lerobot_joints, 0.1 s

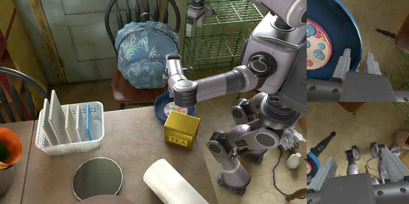R joints 102 0 -80 70 -82 104 -109, 448 27 991, 0 0 -100, 0 -100 0, 94. L joints 96 61 -111 113 87 -74 96, 395 296 786, 0 -1 -100, 70 -71 0, 31. Torso joints 285. Camera -113 1125 1823, 40 -53 -75, -80 -60 -1
{"right_j1.pos": 101.8, "right_j2.pos": 0.1, "right_j3.pos": -79.8, "right_j4.pos": 69.6, "right_j5.pos": -82.2, "right_j6.pos": 103.6, "right_j7.pos": -108.5, "right_grip.pos": 100, "left_j1.pos": 95.7, "left_j2.pos": 61.2, "left_j3.pos": -111.0, "left_j4.pos": 113.2, "left_j5.pos": 86.6, "left_j6.pos": -74.0, "left_j7.pos": 96.2, "left_grip.pos": 33, "t1.pos": 285.1}

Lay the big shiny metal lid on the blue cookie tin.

{"right_j1.pos": 101.9, "right_j2.pos": 0.1, "right_j3.pos": -79.8, "right_j4.pos": 69.6, "right_j5.pos": -82.2, "right_j6.pos": 103.6, "right_j7.pos": -108.5, "right_grip.pos": 100, "left_j1.pos": 99.3, "left_j2.pos": 62.9, "left_j3.pos": -108.4, "left_j4.pos": 114.4, "left_j5.pos": 90.0, "left_j6.pos": -78.8, "left_j7.pos": 94.6, "left_grip.pos": 0, "t1.pos": 285.1}
